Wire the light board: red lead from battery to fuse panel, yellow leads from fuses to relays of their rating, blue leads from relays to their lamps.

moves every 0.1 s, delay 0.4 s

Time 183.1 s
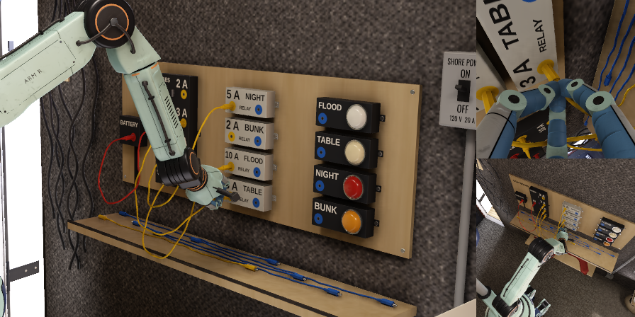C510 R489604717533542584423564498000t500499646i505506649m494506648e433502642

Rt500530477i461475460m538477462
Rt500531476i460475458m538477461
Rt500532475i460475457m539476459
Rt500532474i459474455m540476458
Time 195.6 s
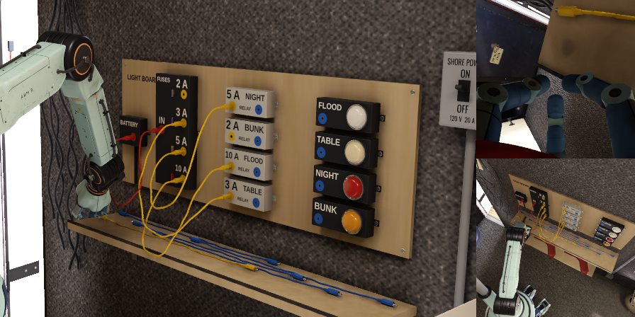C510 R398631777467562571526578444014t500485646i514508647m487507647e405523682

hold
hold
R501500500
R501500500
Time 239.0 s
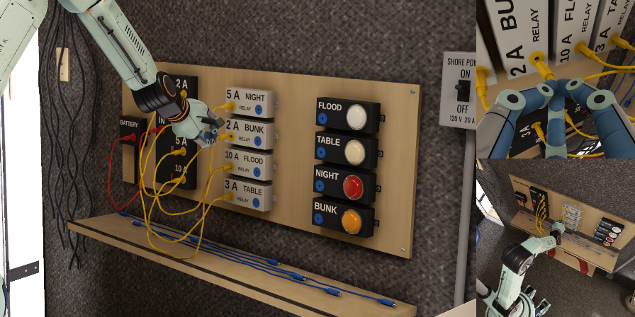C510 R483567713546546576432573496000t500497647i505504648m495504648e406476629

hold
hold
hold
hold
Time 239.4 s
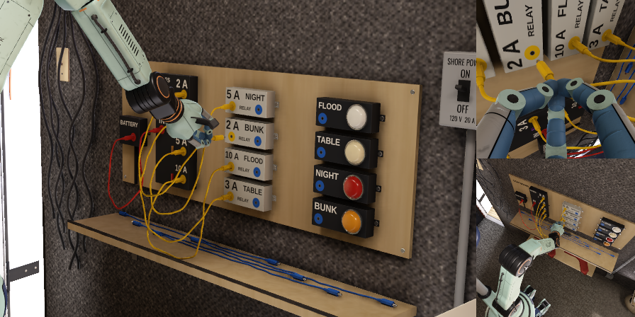C510 R480567710546546576432573496000t500497647i505504648m495504648e405475628

hold
hold
hold
hold
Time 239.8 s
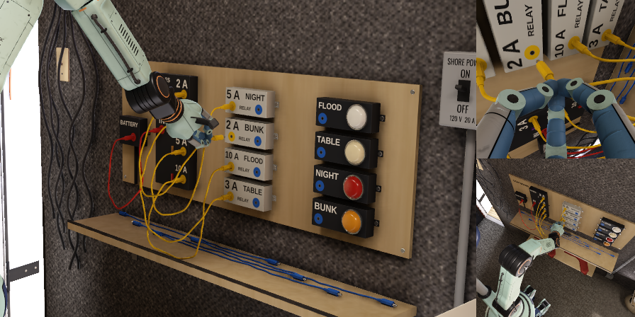C510 R480567710546546576432573496000t500497647i505504648m495504648e405475628

hold
hold
hold
hold
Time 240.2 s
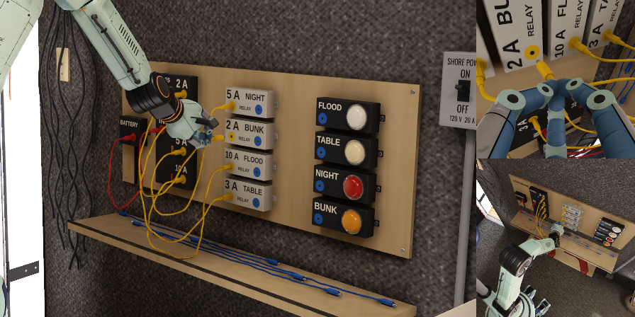C510 R480567710546546576432573496000t500497647i505504648m495504648e405475628

hold
hold
hold
hold
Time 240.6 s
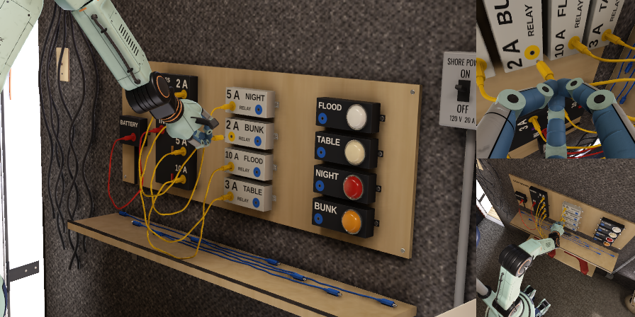C510 R480567710546546576432573496000t500497647i505504648m495504648e405475628

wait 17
R504500504500499501500t500539464i456473442m545473441
R509500508499498501500t500536469i458474450m543474449
R510500508499498501500t500534472i460475455m541475454
R507500506t500533475i461476459m540476458
R504500504t500532476i462477461m539477460
R503500503t500531477i463477463m538477462
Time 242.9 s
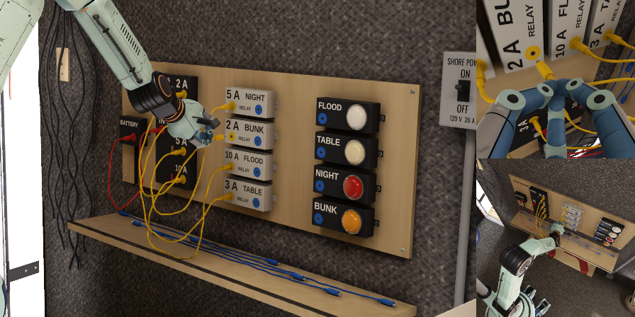C510 R481567712544547576431573495000t500497647i505504648m495504648e405475628

Rt500530477i464478464m537478463
R502500502t500530478i465478465m536478464
Ri465478466m536478465
R501499502
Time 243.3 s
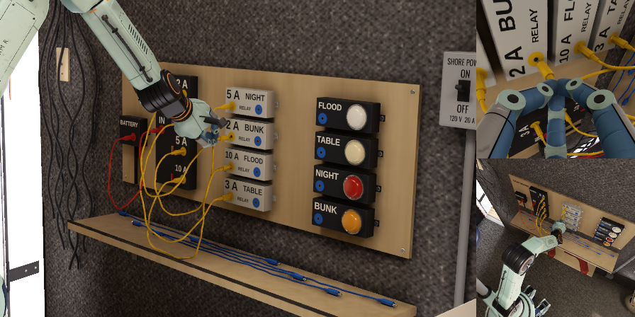C510 R484567714543548577431572494000t500496648i505504648m495504649e408477629

Rt500529479i465479467m536478466
R502500501
Ri466479467m535478466
hold
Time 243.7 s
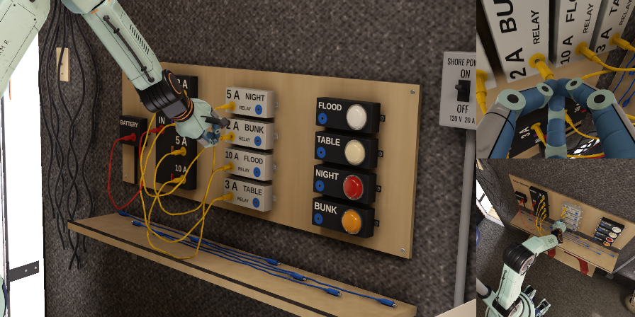C510 R485567715543548577431572494000t500496648i505504648m495504649e408477630

hold
hold
hold
hold
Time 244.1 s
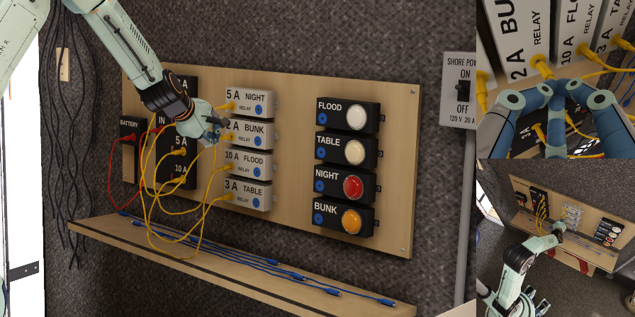C510 R485567715543548577431572494000t500496648i505504648m495504649e408477630

hold
hold
Ri466479468
Rm535479467
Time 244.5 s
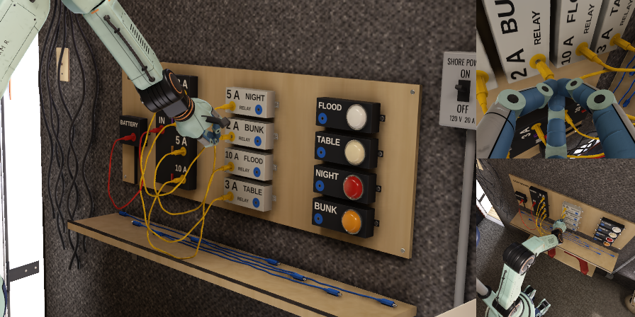C510 R485567715543548577431572494000t500496648i505504648m495504649e408477630

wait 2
Rt500533475i462476460m539476459
Rt500540463i456473441m545473440
Rt500541461i455472438m546472437
hold
R504500504
R507500506
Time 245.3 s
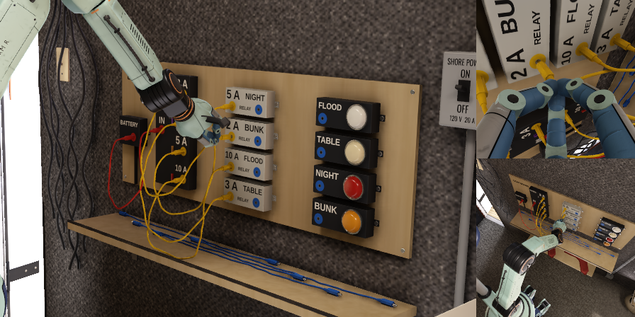C510 R485567715543548577431572494000t500496647i505504648m495504649e408477630

R508499507
R508500507i455472438m546472437
R508500508t500538465i456472443m545472442
R508500508i456472442m545472441
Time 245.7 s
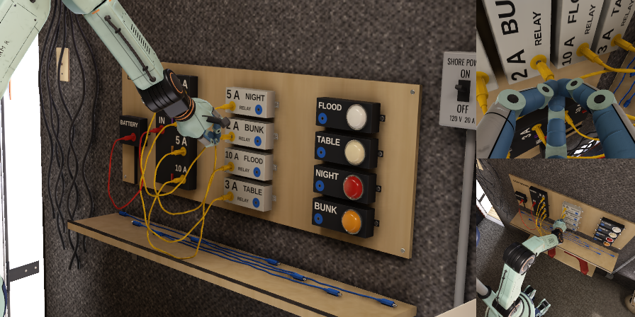C510 R486567715543548577431572494000t500497647i505505648m495504648e409477630

R508500508t500538465i456472441m545472440
R507501507t500539463i455471439m546471438
R501501502i455471438m546471437
R497500498
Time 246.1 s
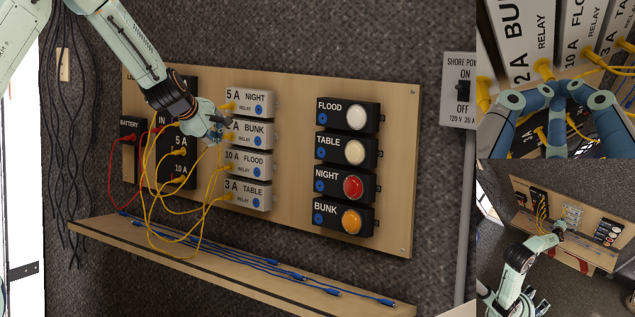C510 R487567716543548576431572493000t500498646i505506648m495505648e410478631

R497501498
R497502498
R498501498t500540462
hold
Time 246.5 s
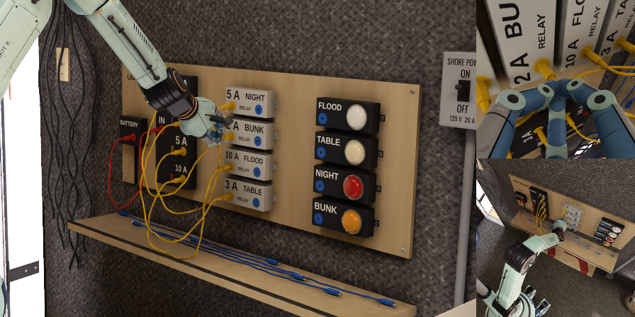C510 R487567716543548577431572493000t500498647i505505648m495505648e409478631

hold
hold
hold
hold
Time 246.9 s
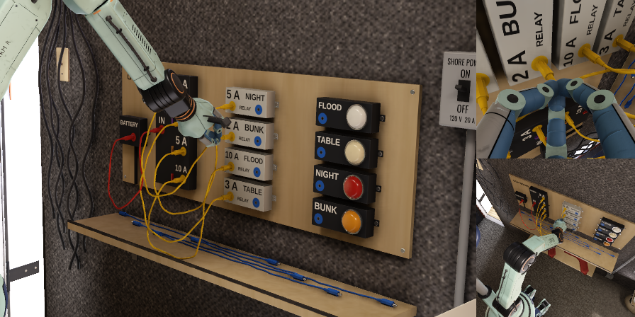C510 R486567716543548577431572494000t500497647i505505648m495504648e409478630

hold
hold
hold
hold
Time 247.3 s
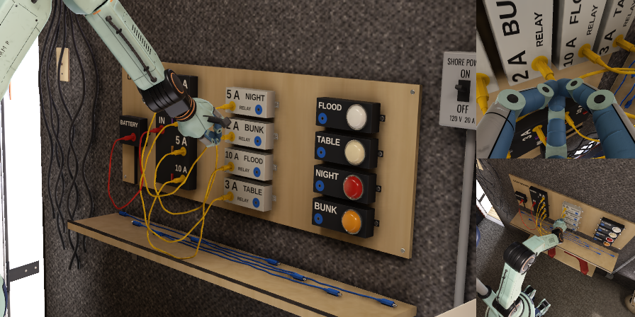C510 R486567716543548577431572494000t500497647i505505648m495504648e409478630

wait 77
R500500499
Rt500532473i461476455m540476454
R499499499t500510490i482488483m518488482
R497499496t500491499i504501497m496501497
R491497489t500489500i508504499m492504498
R486494482i508504500
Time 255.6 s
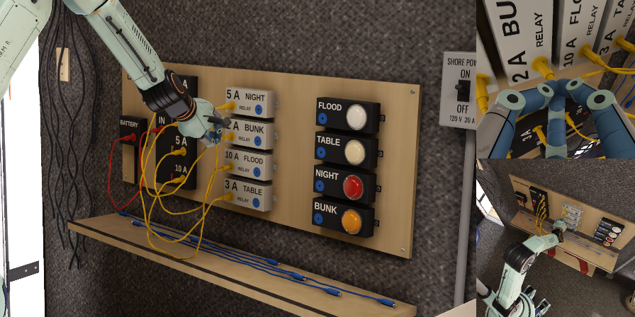C510 R486567716543548577431572494000t500497647i505505648m495504649e409478631

R487496480499501501500
R493502480496504503500
R502512474493508506500
R511522468490511508500
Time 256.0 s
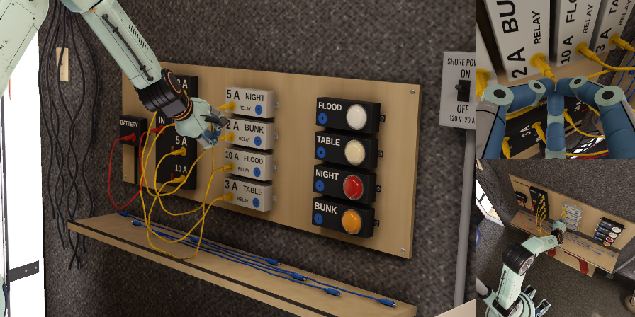C510 R484566713543548577431572494006t500488646i509506646m491506646e407476629

R518532467487513509500
R523538470485515510500
R525541475484517509500
R524541480484517507500
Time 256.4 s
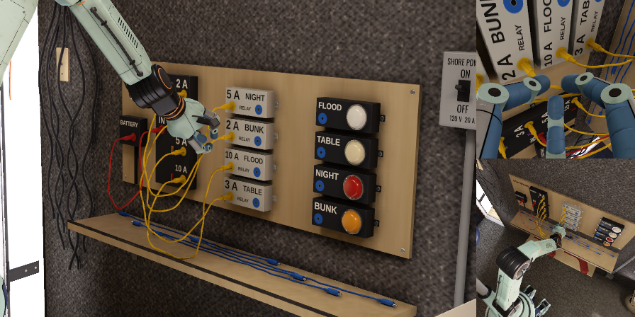C510 R482569702546555569427568495015t500485647i513508646m487508646e403473625

R515531487488512505500
R510518493493508502500
R508509497495506500500
R507509498496505499500
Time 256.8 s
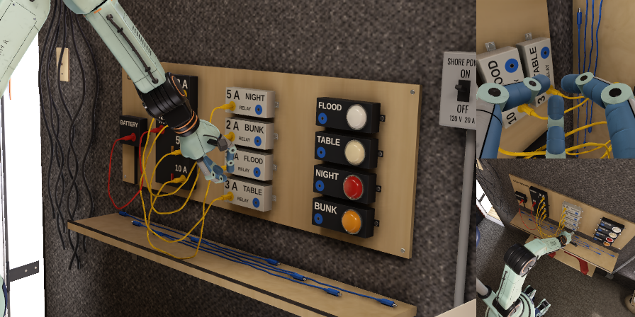C510 R493586689550574544417556499015t500485647i513508646m487508646e409477628

R506511498496504499500
R506511497496504499500
R506511496496505500500
R506511497496505500500
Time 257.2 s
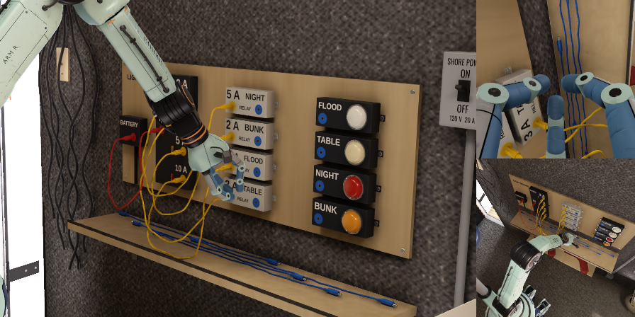C510 R497594686552580529416553503015t500485647i513508646m487508646e415482633

R511520496494507499500
R519534494489512497500
R525546495486515495500
R527549498487515492500
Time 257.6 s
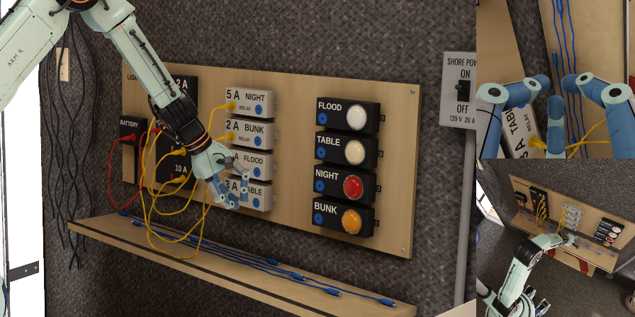C510 R500599684554582521416554506015t500485647i513508646m487508646e418485636

R527547503490513490500
R527542508493511489500
R524533513496508489500
R519523516498505490500
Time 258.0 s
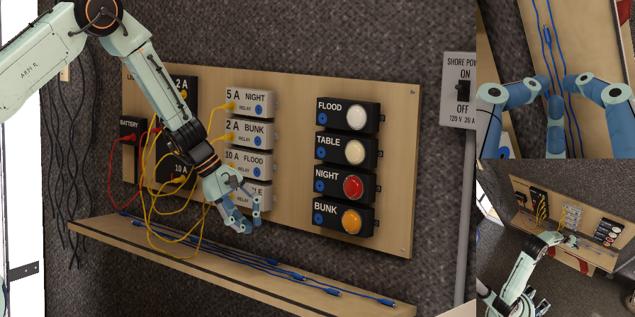C510 R509615681560580498420560511015t500485647i513508646m487508646e426497645

R512513514500502493500
R505505507
hold
hold
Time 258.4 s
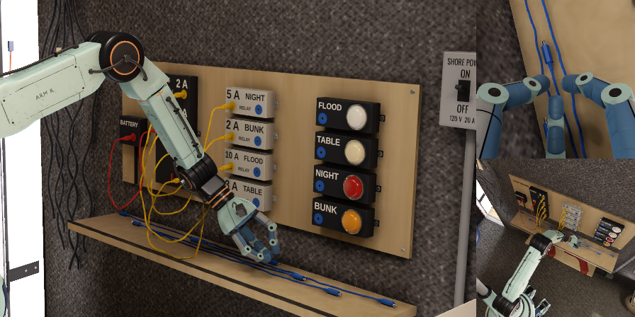C510 R520631685569570481432572516015t500485647i513508646m487508646e435520657

hold
hold
hold
hold
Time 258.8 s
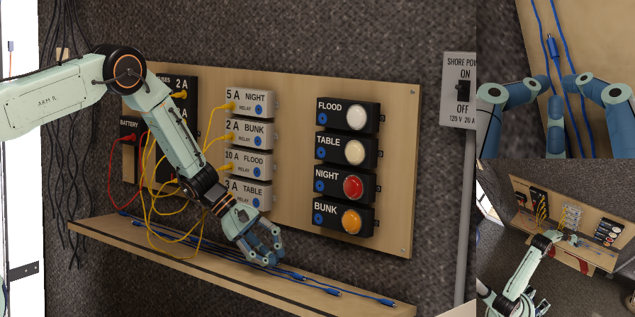C510 R522633688572567481435574517015t500485647i513508646m487508646e436527660

hold
hold
hold
R506502498
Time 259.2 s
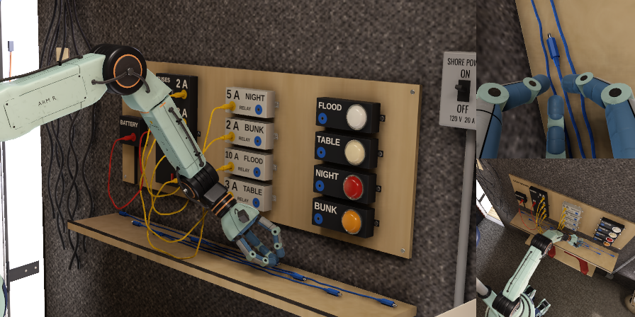C510 R522633688572567481435574517015t500485647i513508646m487508646e436526660

R513505495
R515507494
R514508494
R511508495
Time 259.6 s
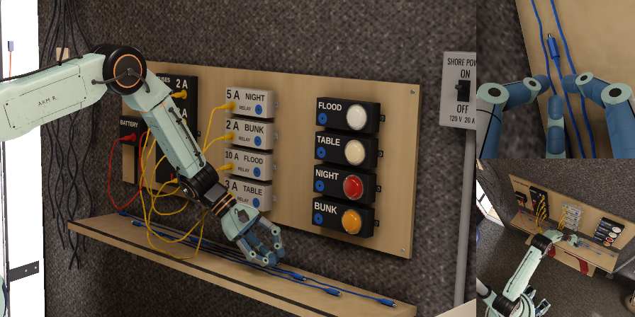C510 R522633688572567481435574517015t500485647i513508646m487508646e436526660

R508509497
R504509499
R502507500
hold
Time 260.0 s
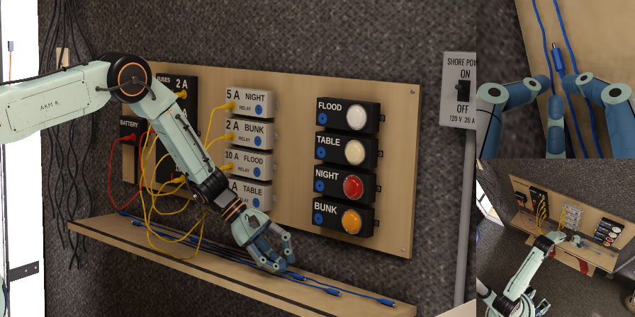C510 R529636685572567481435574517015t500485647i513508646m487508646e438531659

hold
Ri500501501
hold
R501501500t500505500i497499501m503498501
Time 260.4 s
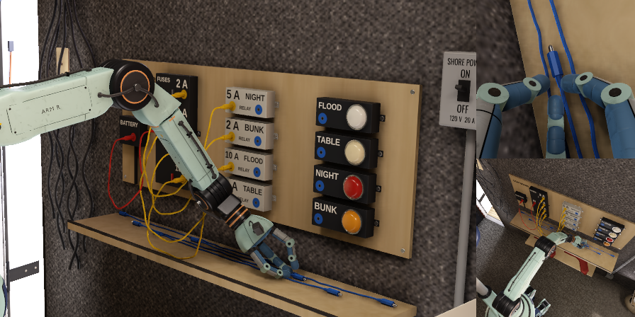C510 R530639685572567481435574517014t500485647i513507646m487508646e440534658

R501504500i496499501
R500506500t500505500i496499500m504498500
R500505500t500505500i495499500m505498500
R501504500t500505500i494500500m505499500
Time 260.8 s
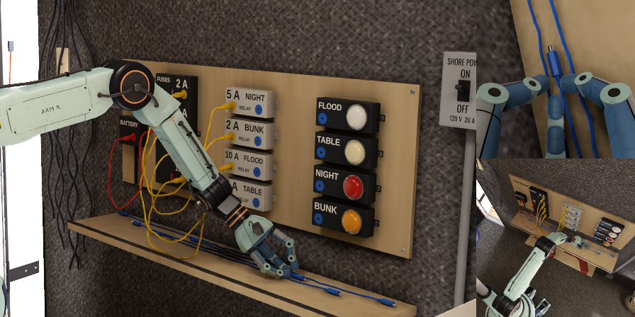C510 R530639685572567481435574517014t500485647i513506646m487508646e440534659

Rt500505499i499503500m505500500
Rt500502499m506500500
Rt500501499m506499500
R501502499m506499499
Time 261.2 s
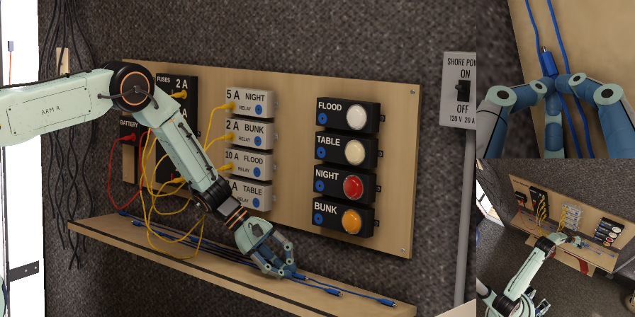C510 R530640685572567481436574517003t500491647i510502646m490503646e440535659

R501497499m507499499
R499490499t500504498i497502499m506500497
R493480499t500507496i493499497m510496494
R487475498t500508496i492497496
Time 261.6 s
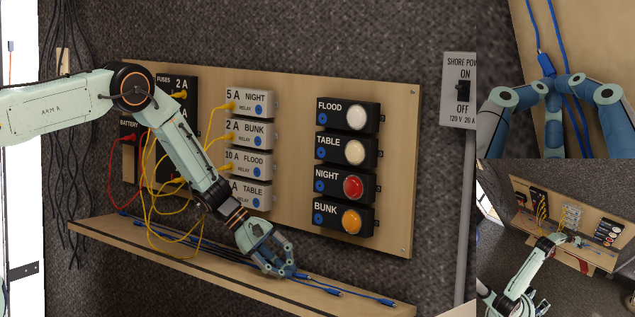C510 R530640685572567481436575517002t500491647i510502646m493501648e440535659

R490482499m510495494
hold
hold
hold
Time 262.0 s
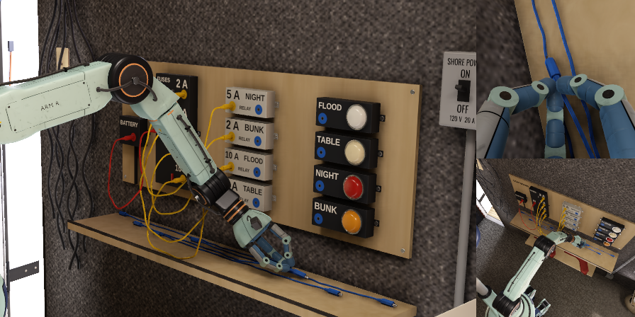C510 R528634684572567481436574517000t500493647i509504646m494503648e439531658

hold
hold
hold
R498491485499499502500t500510495i489495494m514492491
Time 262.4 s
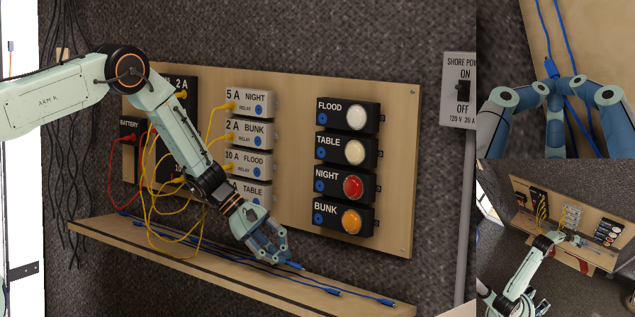C510 R527632684572567481435574517000t500493646i509504646m494503648e437526658

R497482470499498505500t500522486i474486480m529484476
R500472461500497506500t500534472i462479459m541477453
R504467459501496505500t500537467i459477451m544475444
R507463460502495505500t500533472i462479458m541476451
R508462461502494504500t500530476i465480464m538477458
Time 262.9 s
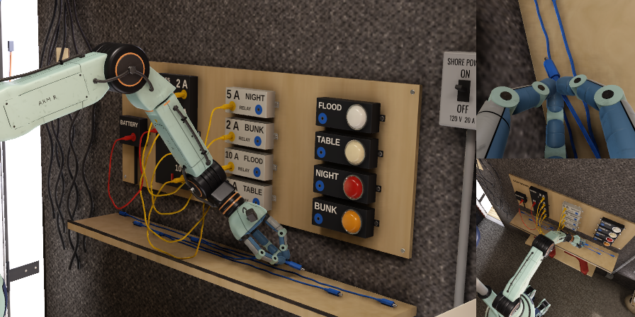C510 R526630682571567481435574516000t500493646i508504646m494503647e437524656

R509460461503492502500t500525482i470483473m534480467
R510460462503491501500t500520487i476486481m528483476
R510459463503490500500t500518489i478488483m526484479
R510459465503489499500t500518488
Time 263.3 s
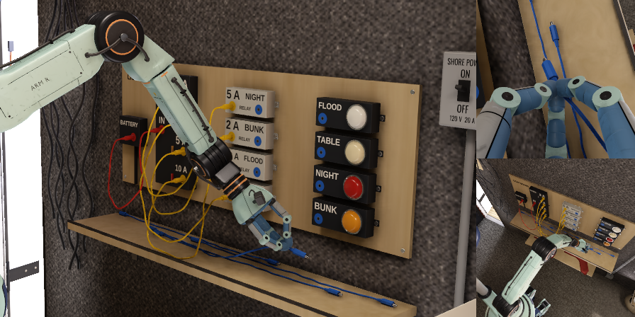C510 R528617665567573486428568513000t500496645i506503645m495504647e436507643

R511458466503489497500m526484478
R511460469503489496500
R507469476502491496500
R505476483501493496500
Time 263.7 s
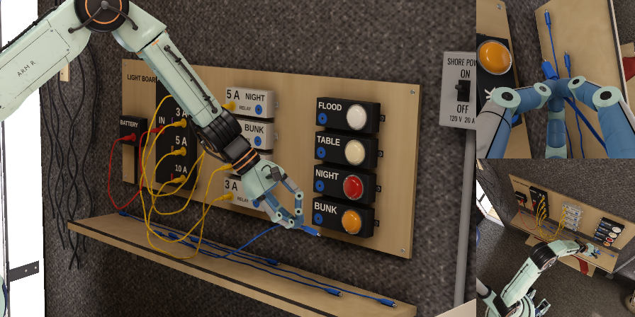C510 R532600649567574498426567506000t500495646i506503645m495504647e431493629

R505481488500494496500
R505482489500495496500
R505479487501494495500
R506467483501490492500t500523484i473485477m530481472
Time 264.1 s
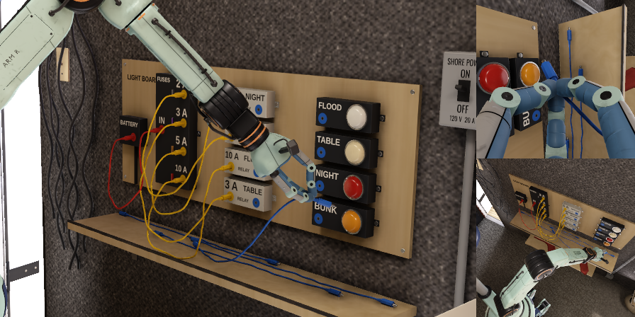C510 R536583637570571512429571497000t500495646i506503645m495504647e426485618

R506457481500488490500t500526481i470483472m534479466
R503456488499487489500m534480467
R500463499499487490500t500520487i476487481m528483476
R496474508500489493500t500518488i478488483m526484478
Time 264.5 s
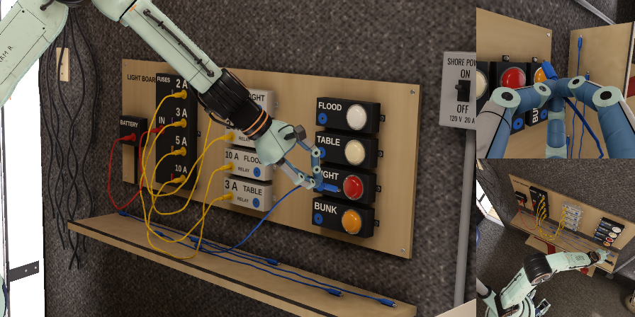C510 R538574632573566519434575491000t500495646i506503645m495504647e423482614

R492486516500489496500
R486499526500486497500
R481509535501483498500
R479519539501481499500t500523484i473485477m530481472
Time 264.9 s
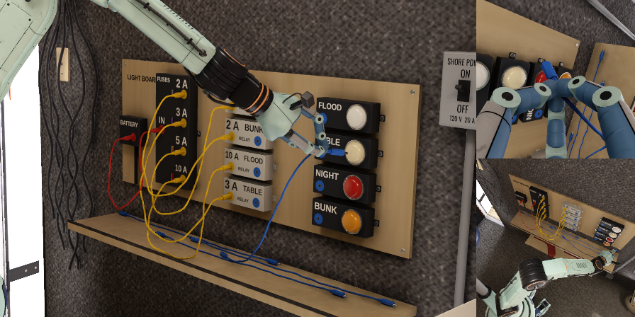C510 R540557627577555533449584480000t500495646i506503645m495504647e417478609

R482525540502481500500t500526481i470483472m534479466
R488527539502483500500t500529476i466481465m538477459
R496524536502485499500t500532472i463479459m540476452
R503517530502488498500t500532474i464479461m540476454
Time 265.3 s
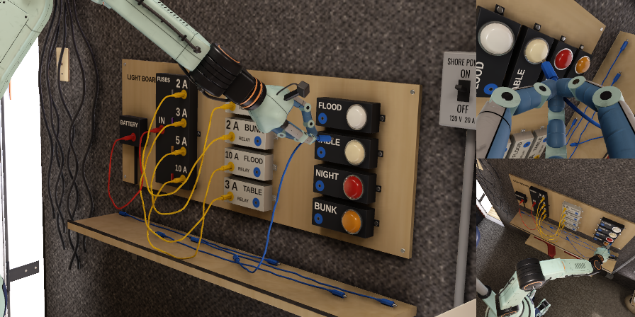C510 R533555638571551548458586471000t500495646i506503645m495504647e416477610

R508510522502491498500t500532473i463479459m540476452
R506504512t500527479i468481468m536478462
Rt500522484i473484476m531481471
Rt500517489i478487483m526484478
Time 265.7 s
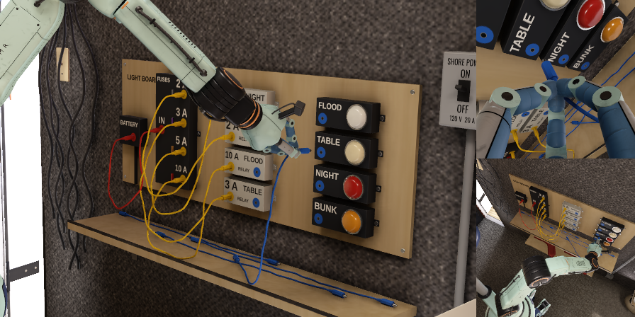C510 R528565655558549565468587463000t500496645i506504645m495504647e423482612

hold
hold
Rt500522485i473485477m530481472
R501500499t500526481i470483472m534479466
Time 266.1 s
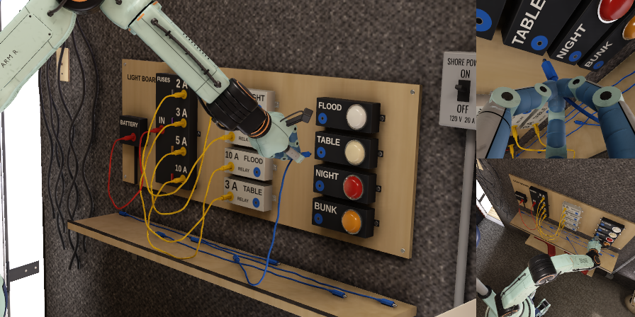C510 R530567662553547571472588462000t500496645i506504645m495504647e428486613

Rt500529477i466481465m537477459
Rt500524483i471484474m533480469
Rt500519488i477487482m527484477
Rt500518489i478488483m526484479
Rm526484478
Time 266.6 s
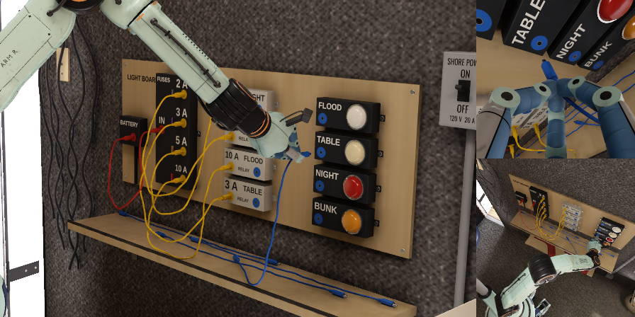C510 R530567661553547571472588462000t500495645i506503645m495504647e428486613

Rt500521486i475486479m529482474
R503500503500502500500t500526481i470483472m534479466
R509499509500506500500t500530476i466481465m537477459
R511499511500507500500t500525482i471484474m533480468
